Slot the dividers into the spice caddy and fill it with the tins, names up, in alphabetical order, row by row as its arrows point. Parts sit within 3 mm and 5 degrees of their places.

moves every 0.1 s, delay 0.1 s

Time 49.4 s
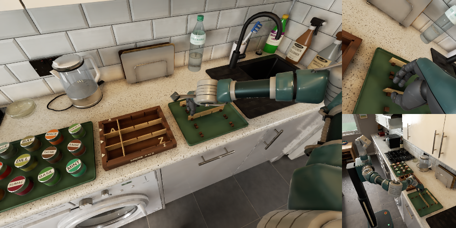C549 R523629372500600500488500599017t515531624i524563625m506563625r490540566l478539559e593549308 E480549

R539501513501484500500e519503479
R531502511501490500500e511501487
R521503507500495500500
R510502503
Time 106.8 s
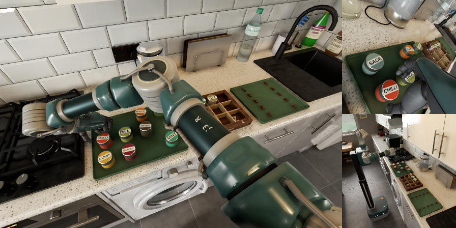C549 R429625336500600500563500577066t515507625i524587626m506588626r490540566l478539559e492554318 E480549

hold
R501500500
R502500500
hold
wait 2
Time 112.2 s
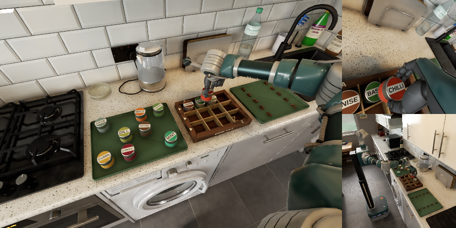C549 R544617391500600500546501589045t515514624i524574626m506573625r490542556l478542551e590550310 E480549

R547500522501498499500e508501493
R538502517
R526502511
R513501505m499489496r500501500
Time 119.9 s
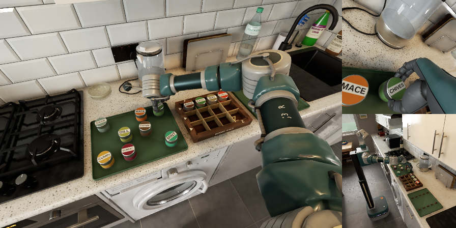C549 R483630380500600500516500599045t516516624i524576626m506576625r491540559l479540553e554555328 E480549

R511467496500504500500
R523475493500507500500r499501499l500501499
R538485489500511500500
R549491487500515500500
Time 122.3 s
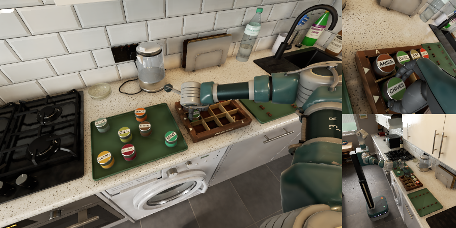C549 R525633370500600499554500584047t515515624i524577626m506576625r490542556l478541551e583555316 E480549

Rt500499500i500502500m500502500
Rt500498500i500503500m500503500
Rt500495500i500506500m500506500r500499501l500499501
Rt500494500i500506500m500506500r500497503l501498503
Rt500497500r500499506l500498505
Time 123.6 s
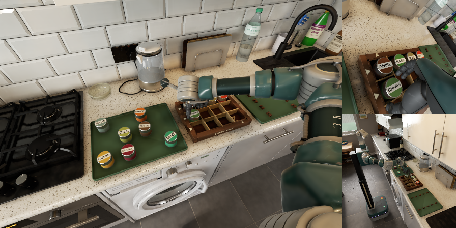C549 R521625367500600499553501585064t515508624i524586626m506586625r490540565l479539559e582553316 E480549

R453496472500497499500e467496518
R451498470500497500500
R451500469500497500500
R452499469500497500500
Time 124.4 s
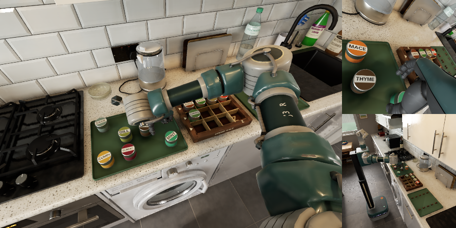C549 R483623345501600500546500589066t515507624i524587626m506587625r490540566l479539559e553553329 E480549

R451499470500497501500
R451499470500497501500e448497501
R452500470500497500500
R452500470501497500500
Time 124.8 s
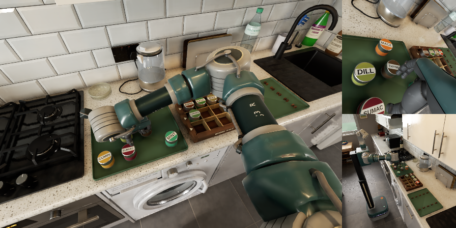C549 R464624333500600500542500591066t515507624i524587626m506587625r490540566l479539559e533555330 E480549

R451500470500497500500e448499491
R453499471500497500500
R457500474
R466502478500498501500
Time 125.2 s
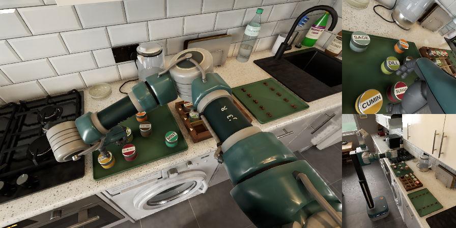C549 R445624321501600500538500592066t515507624i524587626m506587625r490540566l479539559e511554327 E480549

R476502485
R487501491
R495500496
hold
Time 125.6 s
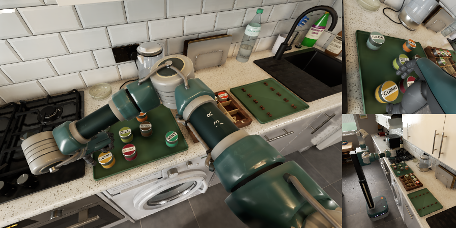C549 R436625316500600500537500593066t515507624i524587626m506587625r490540566l479539559e501556323 E480549

hold
R500500499
R500500499
R501501499
hold
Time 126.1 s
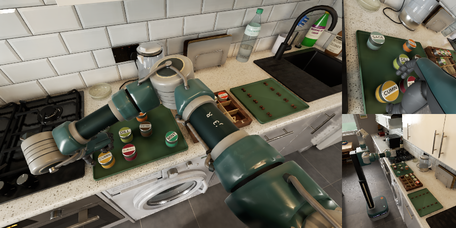C549 R436625316500600500537501593066t515507624i524587626m506587625r490540566l479539559e501556323 E480549

hold
hold
R500504499
R501509499501501499500
R502516498
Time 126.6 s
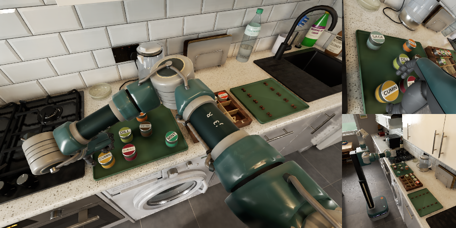C549 R436626316500600500537501593066t515507624i524587626m506587625r490540566l479539559e501556323 E480549

R501520498t500503500i500498500m500497500e500518499
R500519498t500505500i500496500m500495500e502523499
R500513498t500505500i500496500m500495500e502519499
R500506498t500505500i500496500m500495500e503510500
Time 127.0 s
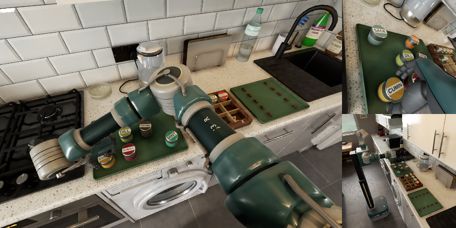C549 R437632316501600500538500593061t515509624i524585626m506585625r490540566l479539559e501562322 E480549

Rt500504500i500496500m500495500
R500500499t500504500i500495500m500495500
Rt500504500i500495500m500495500
Rt500504500i500495500m500501500
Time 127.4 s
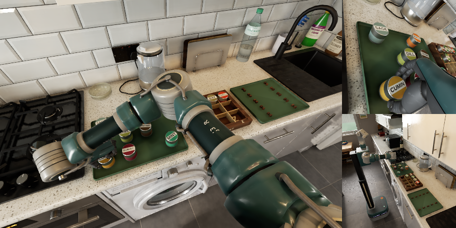C549 R437634316500600500538500592050t515514624i524580626m506579625r490540566l479539559e501565322 E480549

Rt500501500i500499500m500499500
Rt500507499i499497499m500496499r500500499l500500499
Rt501514498i499494499m500493499r500500497l501500497
Rt501517497i499491499m500492498
Rr500500497l501501497
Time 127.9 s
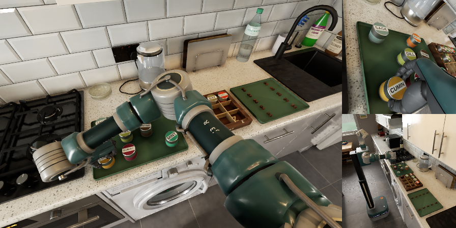C549 R437634316500600500538500592046t515516624i524578625m506577625r490540565l479539558e501565322 E480549

Rt501518497i499490499m500491498r500500497
Rr500500497l500500498
R500498499r500500497l500500498
R500491499
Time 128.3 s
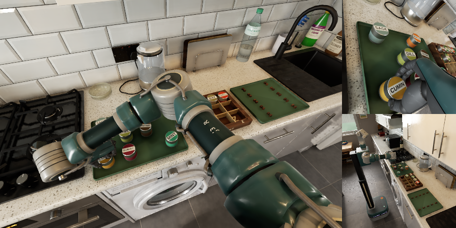C549 R437634316500600500538500593045t515517624i524577626m506576625r490540560l479540555e501565322 E480549

R500482499r500501497l500501498
R500471500e501473503
R503465501500501500500
R513466507r499501499l500501499
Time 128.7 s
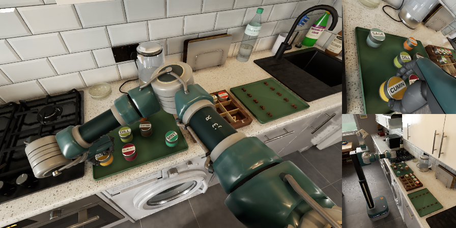C549 R437624316500600501538499592045t515517624i524577626m506576625r491541557l479541552e501556323 E480549

R525474513499501500500e524465509
R539485521499502500500e537468512
R548491526500503500500r500502499
R553498528500503500500
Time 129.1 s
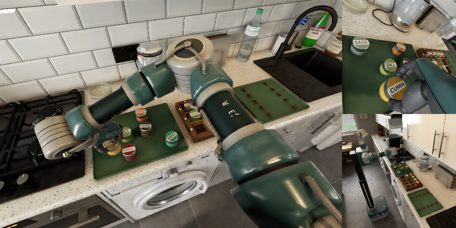C549 R448617323500600500540500592045t515517624i524577626m506576625r490541557l478542551e510547326 E480549

R553498529500503500500
R553500528
R552500528500503499500
R551499528500503500500
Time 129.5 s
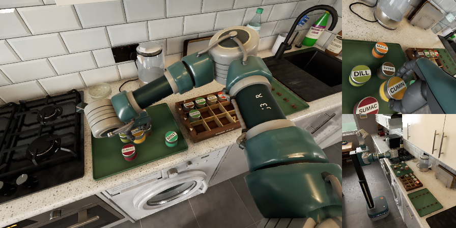C549 R470617335500600500543500590045t515517624i524577626m506576625r490543556l478542551e532544330 E480549

R551499528500503500500
R552499529500503500500
R552500529500503499500
R552499529501503499500e553506484
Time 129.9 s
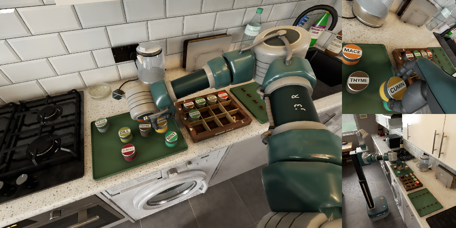C549 R491617347500600500547500588045t515517624i524577626m506576625r490543556l478542551e555543327 E480549

R551500528501503500500e551507481
R551500528500503500500
R552499529500503500500
R552499529501503500500
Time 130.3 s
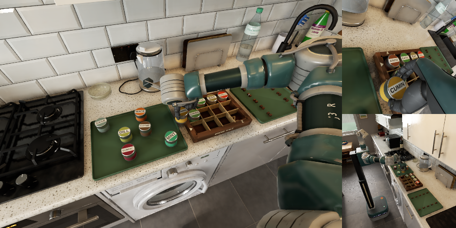C549 R512617359500600499550500586045t515517624i524577626m506576625r490543556l478542551e575544320 E480549

R551499528501503500500
R548500526
R543501524501502500500
R532503518
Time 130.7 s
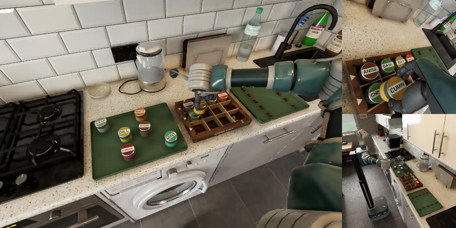C549 R532617370500600500553500585045t515517624i524577626m506576625r490543556l478542551e589546311 E480549

R520503511
R508501505e503497497
R502500500e501497499
hold
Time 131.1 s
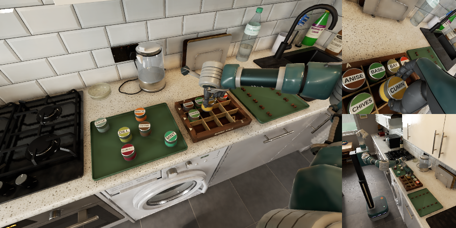C549 R540618375500600500554500584045t515517624i524577626m506576625r490543556l478542551e593547307 E480549

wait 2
R499499499
R499500499
R499506499
R500514499
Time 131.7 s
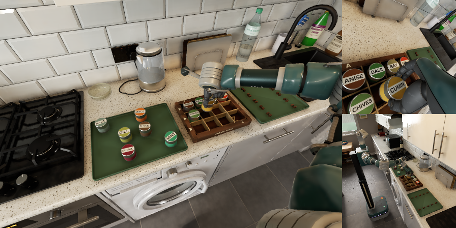C549 R540619375500600500554500584045t515517624i524577626m506576625r490543556l478542551e593547307 E480549

R500522499500500499500
R500526499501501499500
R499527498
R500523498t503518497
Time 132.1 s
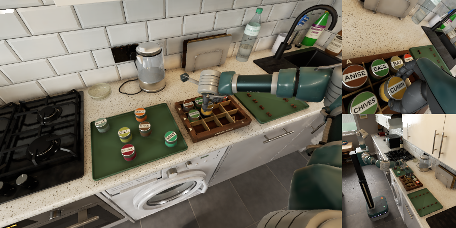C549 R540628375501600501555499584045t515517624i524577626m506576625r490543556l478542551e591551310 E480549

R500515498
R499507498t502514498i499493499m500493499
Rt500505500i500498500m500498500
R499499499t499500500i500501500m500501500
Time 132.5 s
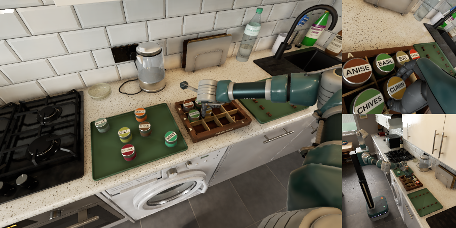C549 R540634375501600501555499584045t516516624i524577626m506576625r490543556l478542551e590552310 E480549

Rt499499500i500501500m500501500
Rt499498500i500502500m500502500
Rt499498500i500502500m500502500
Rt500495500i500505500m500506500r500499501l500499501
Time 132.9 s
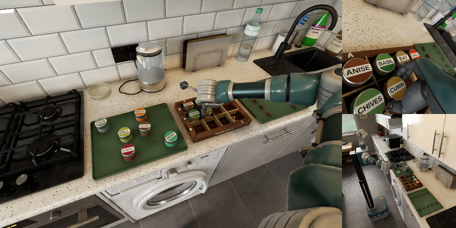C549 R540634375501600501555499584049t516514625i524579626m506578626r490543556l478542551e590552310 E480549

Rt500495500i500505500m500506500r500500503l500498504
Rr500499504l500499503
Rr500498507l501498503
R499498498l501499504
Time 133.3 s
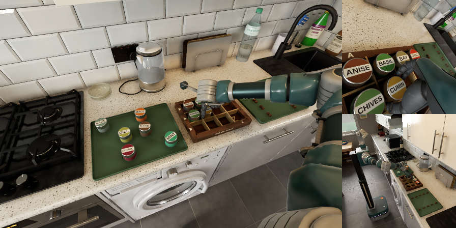C549 R540634375501600501555499584060t515509625i524584626m506584626r490542559l478540554e590552310 E480549

Rr500499505
Rr500500502l500501503
Rr500500501l500500502
hold
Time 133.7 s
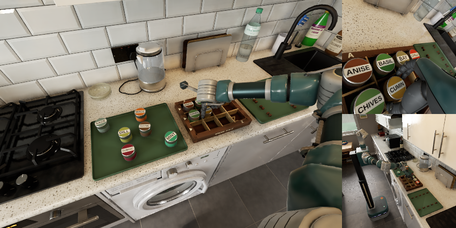C549 R540634375501600501555499584061t515509625i524585626m506585626r490540565l478539559e590552310 E480549

hold
R499492499
R498484498
R493479497
R486480494t500498500i500503500m500503500
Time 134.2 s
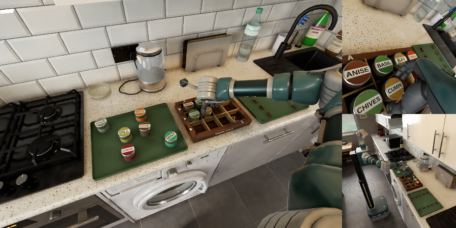C549 R540630375501600501555499584061t515509625i524585626m506585626r490540566l478539560e590551310 E480549

R472484489500499500500
R458489485t500498500e479492516
R449494482499498500500
R446497481499498500500
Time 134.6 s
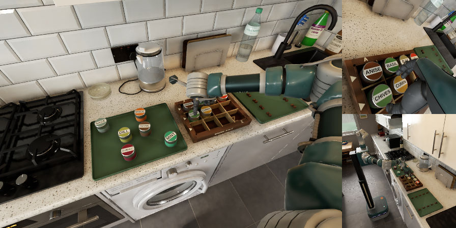C549 R527624371500600501554499584065t515507625i524587626m506587625r490540566l478539560e586549313 E480549

R445499480500498500500
R446500479500498500500
R446499479
R446500480500498500500e455498517
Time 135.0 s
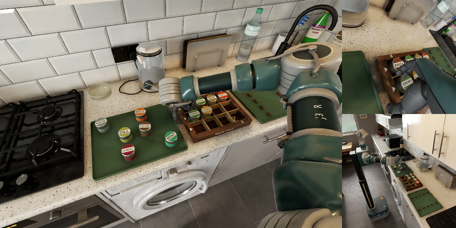C549 R506624363500600501552499586066t515507625i524587626m506587625r490540566l478539560e571548322 E480549

R445499481500498500500e451499515
R445499481500498500500
R445499480
R446500480500498500500
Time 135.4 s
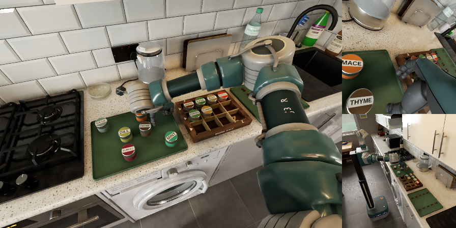C549 R484624356500600501549499587066t515507625i524587626m506587625r490540566l478539560e552548329 E480549

R445500480
R446499480500498500500
R449500482500498500500
R455501484
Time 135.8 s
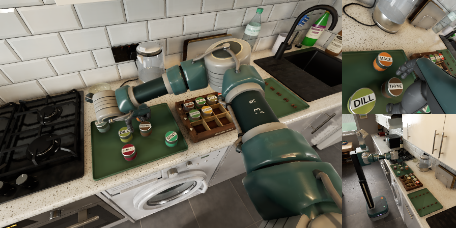C549 R462624348500600500547500588066t515507625i524587626m506587625r490540566l478539560e531550330 E480549

R467503488
R479503491
R491503495
hold
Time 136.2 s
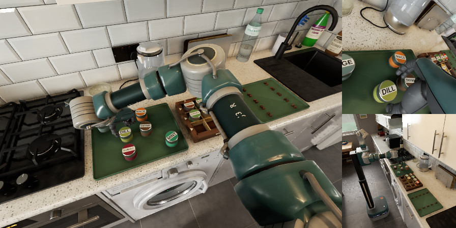C549 R450625344501600500547500588066t515507625i524587626m506587625r490540566l478539560e518552329 E480549

hold
hold
hold
R499504499500504500500
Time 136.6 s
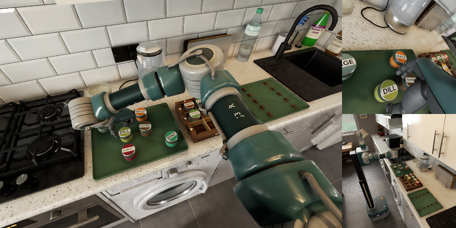C549 R450625344500600500547500588066t515507625i524587626m506587625r490540566l478539560e517553328 E480549

R499509499500508500500
R499514498500510500500
R499516499501508500500t500502500i500499500m500497500
R499516499500505500500t500504500i500497500m500495500
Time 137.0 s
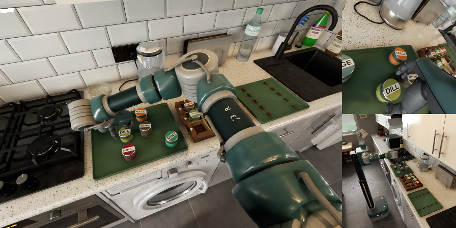C549 R450629344500600500556500583066t515507625i524587626m506587625r490540566l478539560e515555328 E480549

R500512499t500504500m500495500
R500506499t500504500i500496500m500495500
R500502498t500504500i500496500m500495500
Rt500504500i500496500m500495500
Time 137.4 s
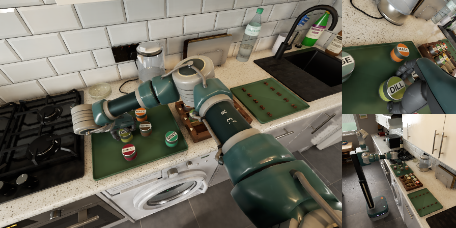C549 R450634344500600499558500581056t515511625i524583626m506581626r490540566l478539560e514559327 E480549

Rt500504500i500495500m500495500
Rt500504500i500495500m500494500
Rt500499500i500494500m500499500
Ri500494500
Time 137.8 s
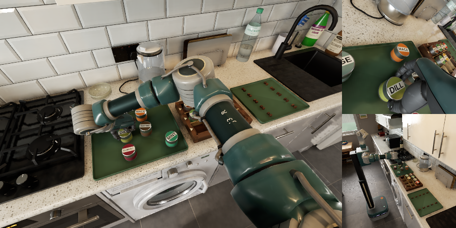C549 R450634344500600500558500581048t515514625i524577626m506576626r490540566l478539560e514559327 E480549

Rt500507499i499498499m500496499
Rt501516498i499496499m500493498r500500497l501501498
Rt501521497i499494499m500491498
Rt501518497i499492499r500500497l501500497
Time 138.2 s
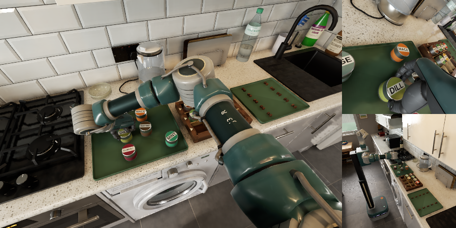C549 R450634344500600499558500581046t515515624i524577625m506575625r490540564l479539558e514559327 E480549

Rt501518497i499490498m500490497r500500497l501500498
Rl500500498
R499498499r500500497l500500498
R499492499
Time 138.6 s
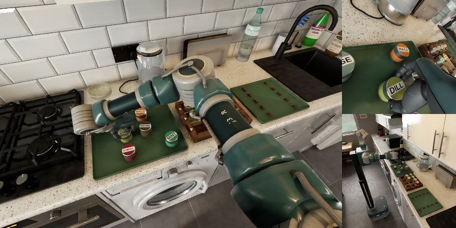C549 R450634344500600499558500581045t515516624i524576625m507575625r490540561l479540555e514559327 E480549

R499483499i499491499r500501497l500501498
R500473499
R502466499l500501498
R510468502r499501498l500501498
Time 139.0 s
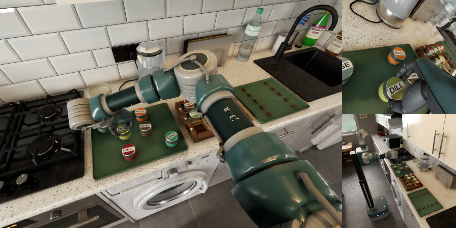C549 R450626344500600500558500582045t515516624i524576625m507575625r490541558l479541553e515555328 E480549

R520474506
R536484511
R547490515r500502499
R554496517500499500500
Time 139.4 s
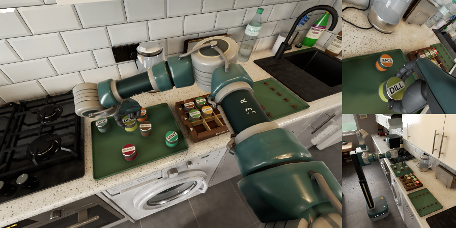C549 R460617347500600500558500582045t515516624i524576625m507575625r490542556l478541551e524549329 E480549

R555498518
R554500517
R553500517
R553500517500499500500
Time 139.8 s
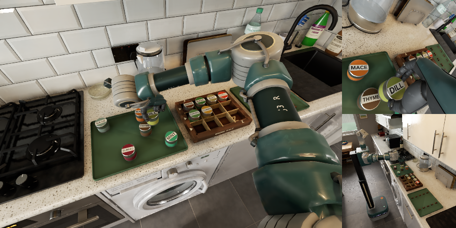C549 R482616355500600500557500582045t515516624i524576625m507575625r490543556l478541551e545546329 E480549

R554499517
R554499517
R554499517
R553499517500499499500
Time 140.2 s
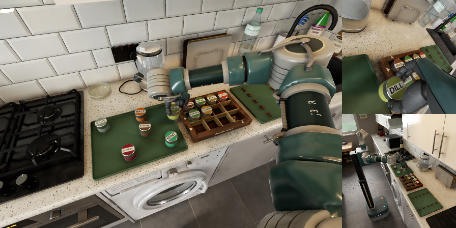C549 R504616363500600500556500583045t515516624i524576625m507575625r490543556l478541551e566546324 E480549

R554500517
R553499518501499500500
R554499518
R554499518500499500500
